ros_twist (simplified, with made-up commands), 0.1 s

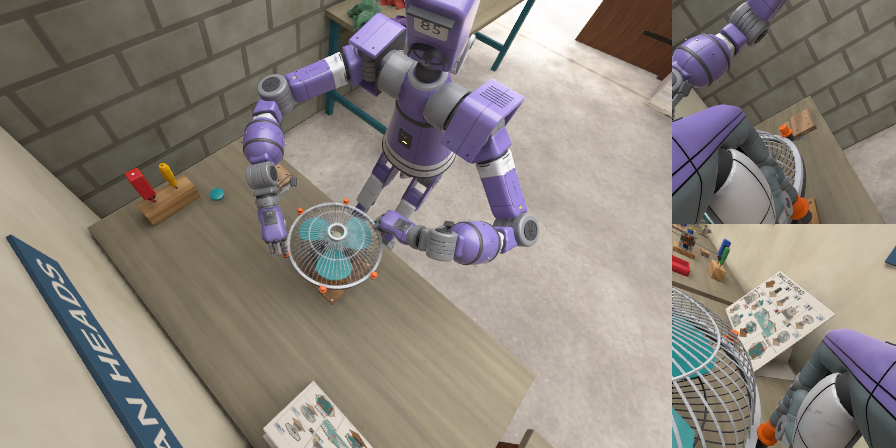R 583 5 202, 11 32 -94, 54 77 33, 0, tips 21 44 80, 17 47 124, 6 43 74, -10 40 67. L 313 156 204, -7 -32 -94, -9 94 -32, 0, tips 21 -44 81, 17 -49 125, 6 -44 75, -10 -40 66. Base. Camera 806 340 1040, -41 -30 -86, -70 71 8

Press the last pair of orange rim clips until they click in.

right_twist: {linear: {x: 0.002, y: 0.001, z: -0.011}, angular: {x: 0.00, y: 0.00, z: 0.00}}
right_gripper: {position: 0.000}
right_thumb: {thumb_x: 0.000, thumb_y: 0.000, thumb_z: 0.000}
right_index: {index_x: 0.000, index_y: 0.000, index_z: 0.000}
right_middle: {middle_x: 0.000, middle_y: 0.000, middle_z: 0.000}
right_ring: {ring_x: 0.000, ring_y: 0.000, ring_z: 0.000}
left_twist: {linear: {x: 0.000, y: 0.000, z: 0.000}, angular: {x: 0.00, y: 0.00, z: 0.00}}
left_gripper: {position: 0.000}
left_thumb: {thumb_x: 0.000, thumb_y: 0.000, thumb_z: 0.000}
left_index: {index_x: 0.000, index_y: 0.000, index_z: 0.000}
left_middle: {middle_x: 0.000, middle_y: 0.000, middle_z: 0.000}
left_ring: {ring_x: 0.000, ring_y: 0.000, ring_z: 0.000}
cmd_vel: {linear: {x: 0.000, y: 0.000}, angular: {z: 0.00}}
